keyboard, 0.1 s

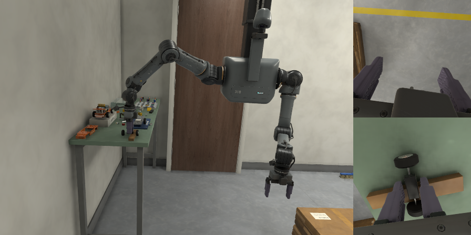R -260 440 1357, 1 100 0, 4 0 100, 28. L 534 642 1048, 0 100 0, -100 0 7, 94. Base. Camera 1325, 1 25 97, 100 -5 0

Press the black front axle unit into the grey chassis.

-
